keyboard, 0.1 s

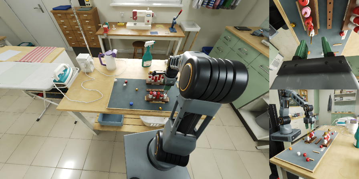R 220 505 450, 0 100 1, 3 -1 100, 44. Base. Camera 672, 0 77 63, 100 0 0

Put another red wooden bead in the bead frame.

> d25 f4 w7 q1
